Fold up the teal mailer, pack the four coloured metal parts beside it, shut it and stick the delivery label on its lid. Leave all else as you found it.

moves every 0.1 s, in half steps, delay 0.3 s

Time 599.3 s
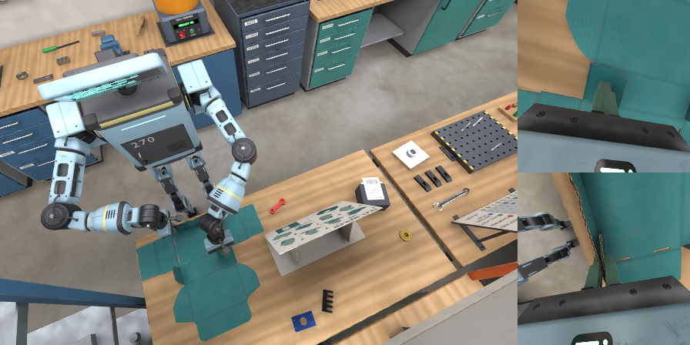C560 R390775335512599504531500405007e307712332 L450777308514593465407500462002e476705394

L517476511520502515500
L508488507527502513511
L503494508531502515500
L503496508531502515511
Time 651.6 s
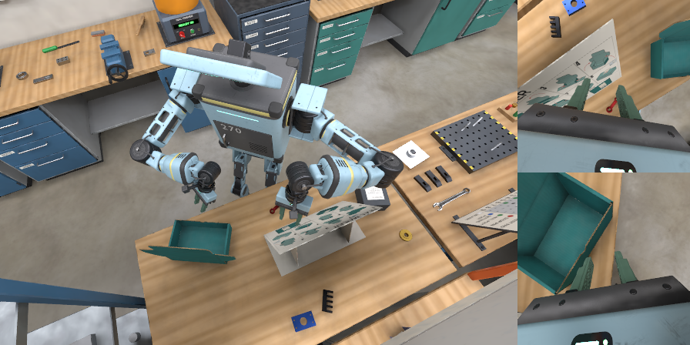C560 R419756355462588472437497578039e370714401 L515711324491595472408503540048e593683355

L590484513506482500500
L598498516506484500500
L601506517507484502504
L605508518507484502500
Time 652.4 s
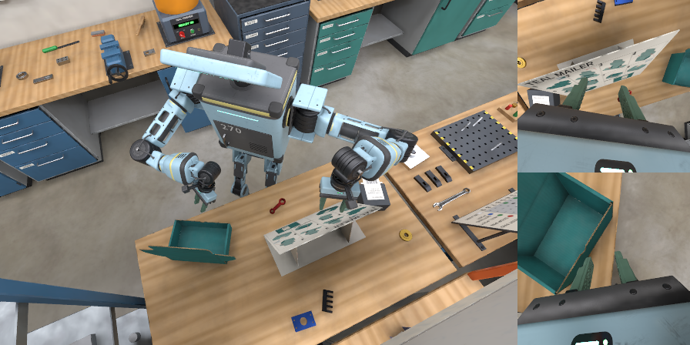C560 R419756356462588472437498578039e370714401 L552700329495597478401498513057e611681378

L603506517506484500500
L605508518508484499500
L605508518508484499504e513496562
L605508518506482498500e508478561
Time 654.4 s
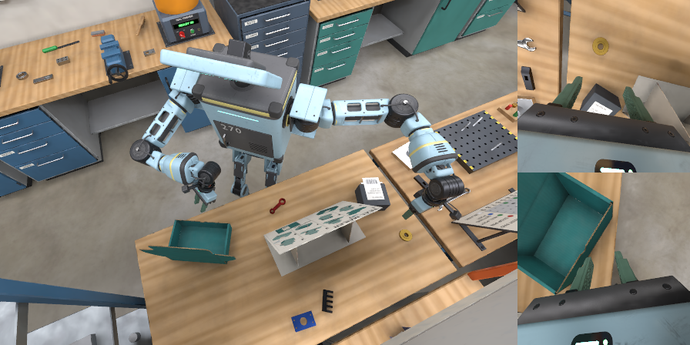C560 R419755356462588472437498578039e370714401 L640744337500600498408499460078e620677413

L529590487502492499500
L518556491502494499500
hold
L500500500
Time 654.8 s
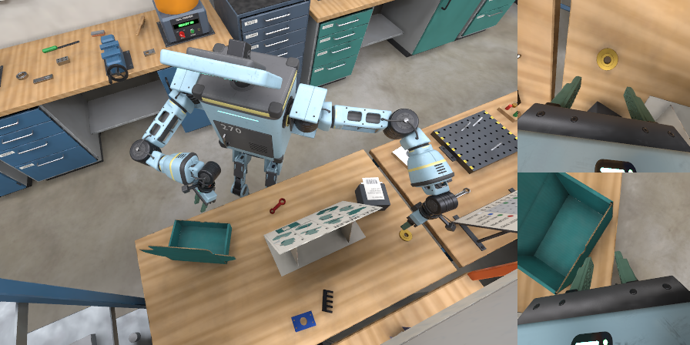C560 R419755356462588472437498578039e370714401 L647766333500600500411500454078e619682402

hold
hold
hold
hold
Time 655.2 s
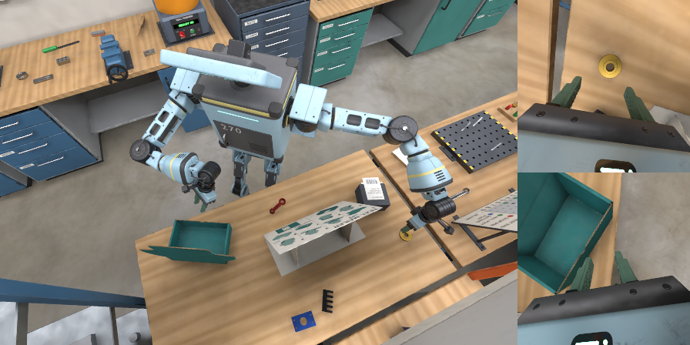C560 R419755356462588472437498578039e370714401 L649770332500600500412500452078e618684397

hold
hold
L500524483500500500503
L501550468
L502554471
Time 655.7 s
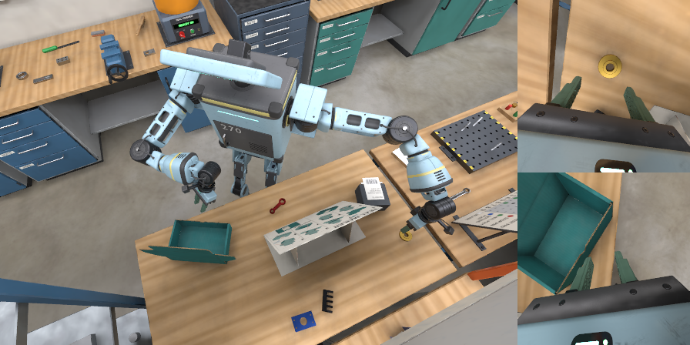C560 R419756356462588472437498578039e370714401 L649770332500600500412500453078e618684397

L503546484
L502538493
L500530500
L501516502
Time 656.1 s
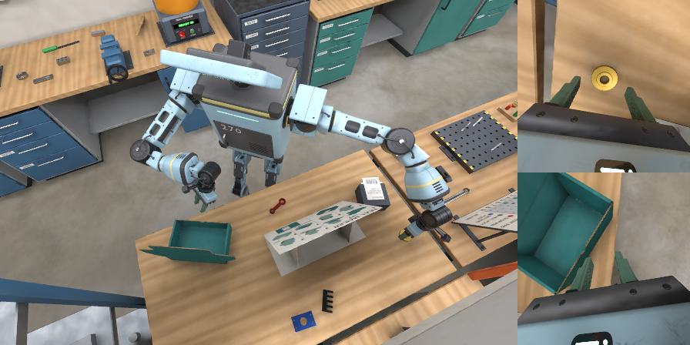C560 R419756355462588472437497578039e370714401 L649780327500600501412500452081e615688388

hold
hold
L500500500499500498460
L500500500500500500460
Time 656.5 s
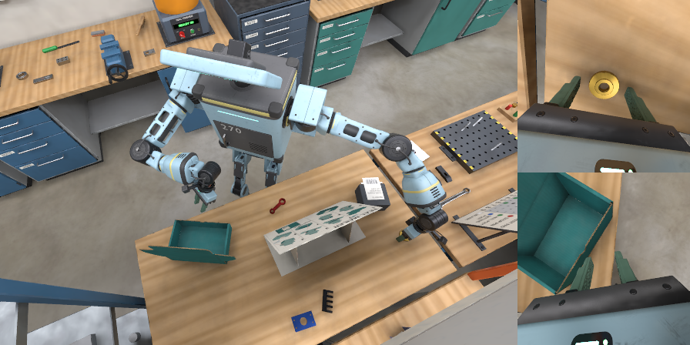C560 R419755355462588472437498578039e370714401 L649785327500600500412500452081e613691384

L499500498500500500460
L500500500500500500460
L498500501498500501490
L500500500500500500490
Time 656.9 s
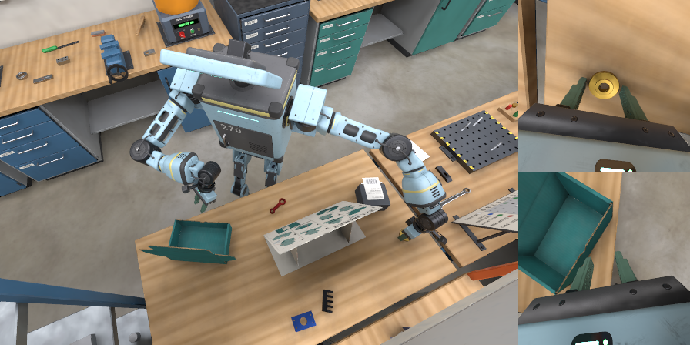C560 R419755356462588472437498578039e370714401 L649785327500600500412500452054e613691384

L500502500500500500490
hold
L500498500
L500478500
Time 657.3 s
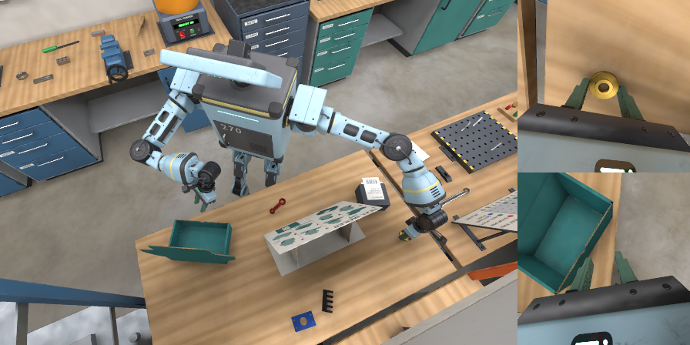C560 R419756356462588472437498578039e370714401 L649785327500600500412500453052e614691384

L500454500
L498434501
L498430501
L501454502
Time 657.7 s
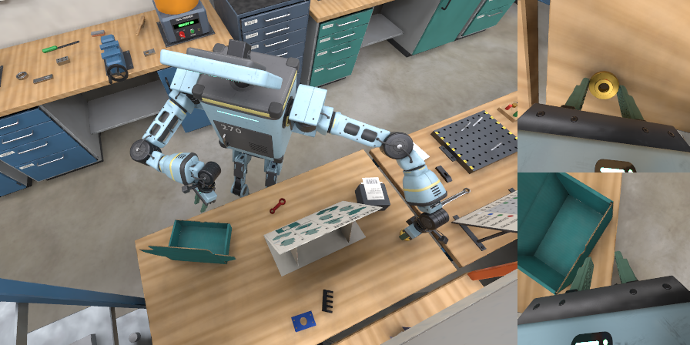C560 R419756355462588472437497578039e370714401 L649782327500600500412500453052e614690385

hold
hold
hold
L500500500
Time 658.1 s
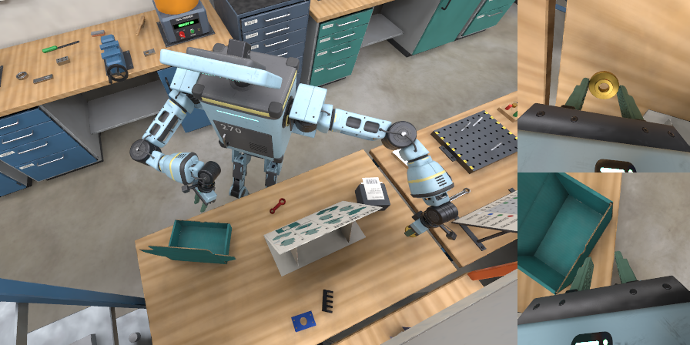C560 R419755356462588472437498578039e370714401 L649770327500600500412500453052e617686392

B499500494
B499501483
B498502471
B497504460
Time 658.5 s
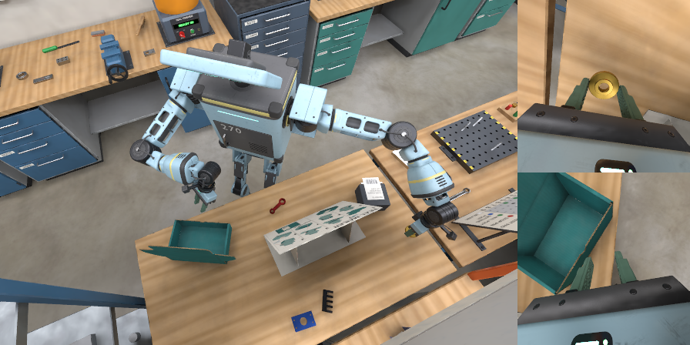C560 R419756356462588472437497578039e370714401 L649770327500600500412500453052e617686391

B496505449
B496505440
B495505434
B495506430
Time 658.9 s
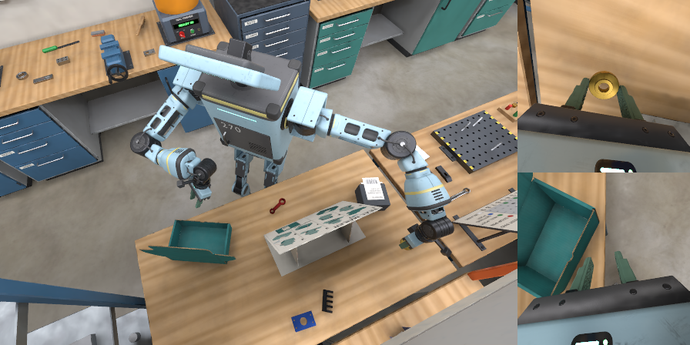C560 R412756363459588476445498584039e368714411 L638770311500600500408500462052e613686381

B495506426
B495506424
B494506425
B494506427
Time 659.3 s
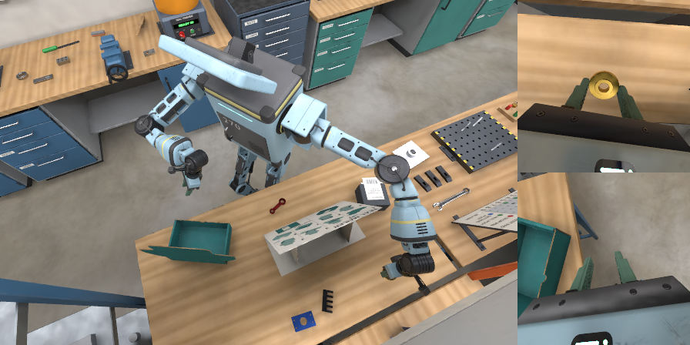C560 R400756379455588485464498593039e367714434 L610770282500600500402500482052e601686357

B495506433
B496506438
B496505446
B497503455
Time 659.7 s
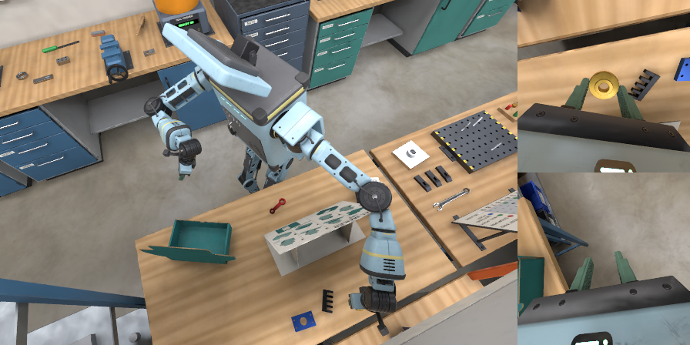C560 R391755400453588495486498599039e371714462 L573770258500600500400500504052e581686332

B498502466
B498502479
B499501491
hold
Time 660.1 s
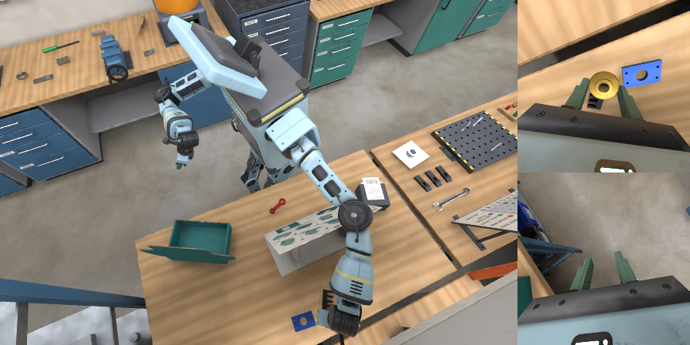C560 R388755415453588503501498600039e379714480 L546770246500600500402500520052e564686317

hold
hold
hold
hold
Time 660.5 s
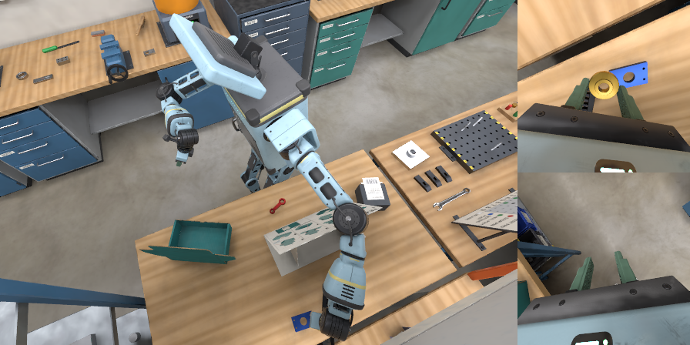C560 R388755418453588504504498600039e381714485 L541770245500600500403500522052e559686314

L484458501501506503500
L468414501503514504500
L462398503503516504500
L460404506504516505500
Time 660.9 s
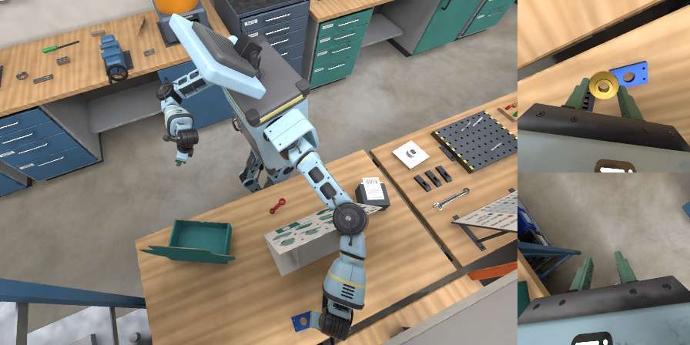C560 R387756418453588504504497600039e381714485 L541769245500600500403500523052e559686315

L456418515504516505500
L449434527503516504500
L442452546502514501500
L435468563500512500500
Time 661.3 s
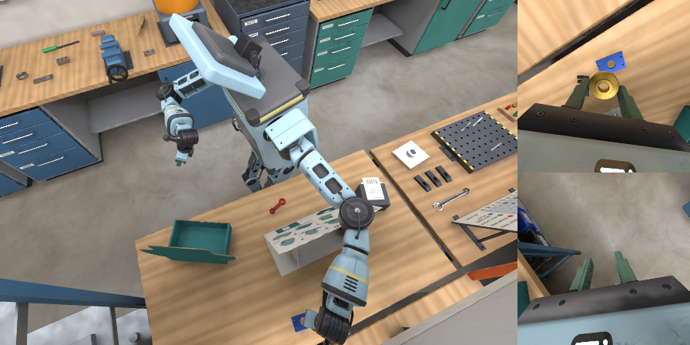C560 R387756418453588504504497600039e381714485 L532748246496600502406496535052e562683316

L430480572499512502500e523502517
L427484577499512502500e515504510
L428486575499512502500
L427488577499512502500
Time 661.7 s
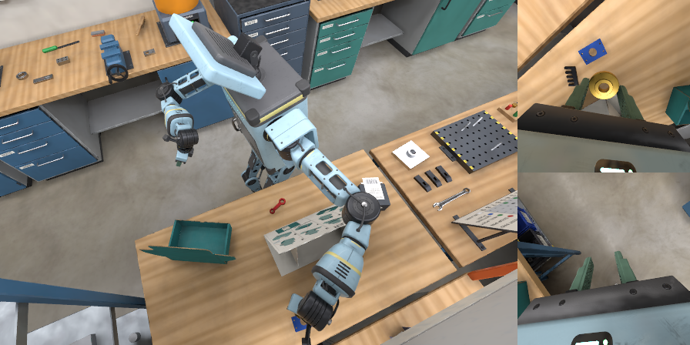C560 R387756418453588504504497600039e381714484 L519738257496600502410496544052e566681319

L425486578499512502500
L426486576500510500500
L426488576500510500500
L427488579499512502500
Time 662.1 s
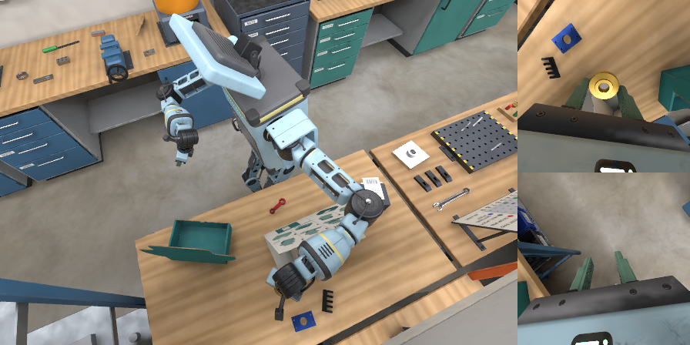C560 R387756418453588504504497600039e381714484 L504735274495600500415496552052e568681321

L427486577499512502500
L427486577500512500500
L427486577500512500500
L427486577499512502500
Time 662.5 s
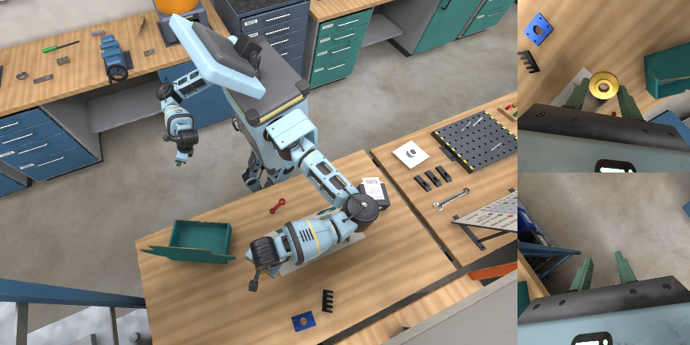C560 R387756418453588504504497600039e381714484 L488732291495600499420497559052e564682318

L428486575499512502500
L427486577499512502500
L427486577500510500500e414510470
L427486577500510500500
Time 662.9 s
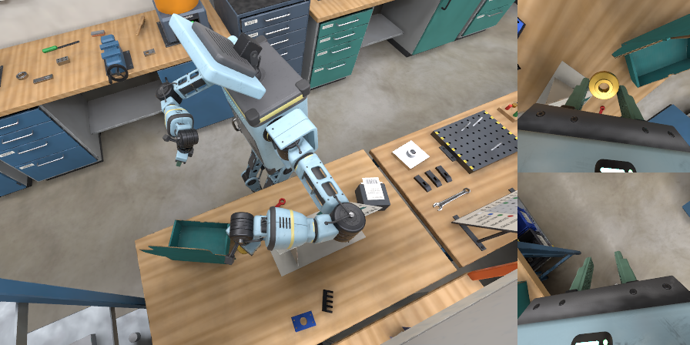C560 R387756418453588504504497600039e381714484 L472728308495600498425497566052e553684311

L427486577497512501500
L427486577497512501500
L427486577499512502500
L427486577499512502500
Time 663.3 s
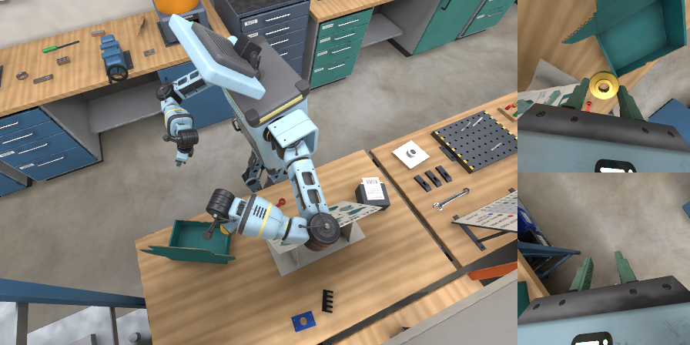C560 R387756418453588504504497600039e381714484 L456725325494600498431498572052e535686305

L428486575497512501500e390492512
L432488573498512499500e395488519
L445500552498514499500
L462516525499518497500
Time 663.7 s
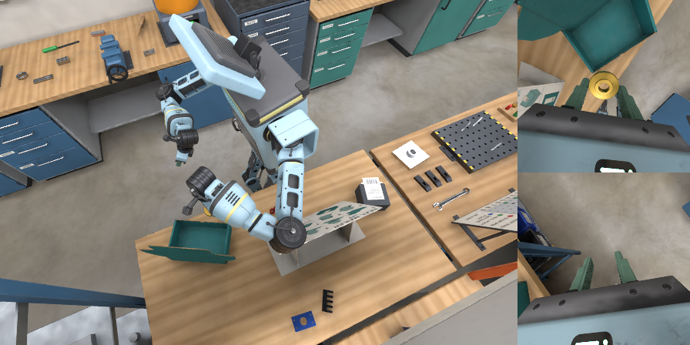C560 R387756418453588504504497600039e381714484 L440722342493600496438499578052e510688303

L483532489497524494500
L502546462496532491500
L513556446495534488500
L518560437496534486500
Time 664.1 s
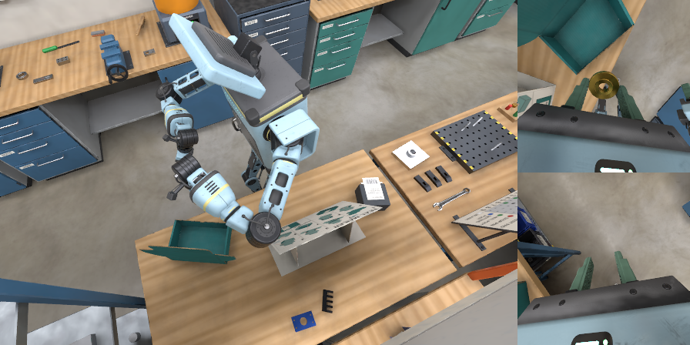C560 R387756418453588504504497600039e381714485 L429723352495600495448501586052e492687307

L521562434494534486500
L521562434494534486500
L519560433494534486500
L519560433495534488500
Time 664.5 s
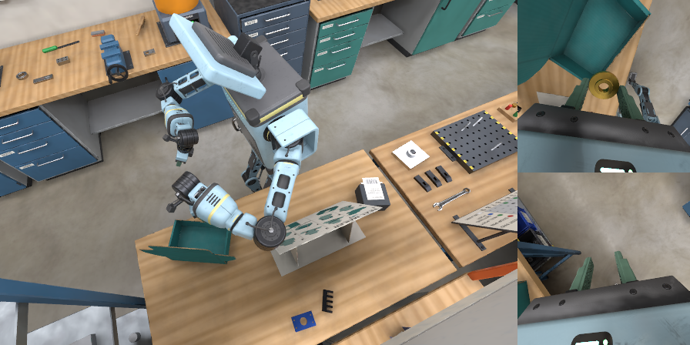C560 R387756418453588504504498600039e381714485 L432736339503600492472508596052e496691306

L519560433495534488500
L517556439495532488500
L511534463496520491500e507500499
L504510488
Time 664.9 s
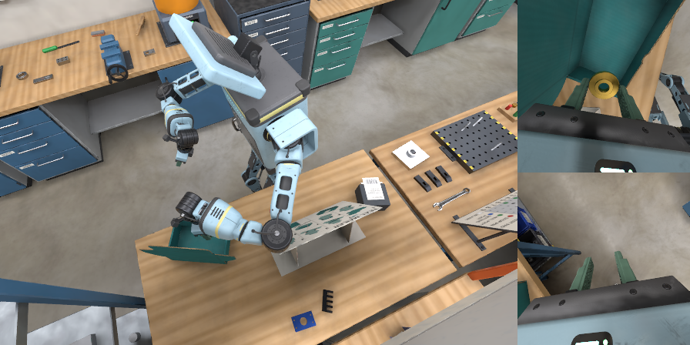C560 R387755418453588504504498600039e381714485 L436750325511599487499513599052e502695305

hold
hold
L500500500
hold
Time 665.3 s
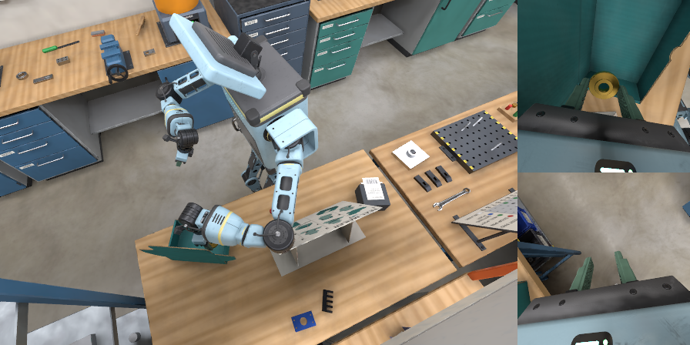C560 R387755418453588504504498600039e381713485 L438756318514597483512516598052e504696305

L497520501
L496556503
L497580501
L499582497
L500570496499502502500
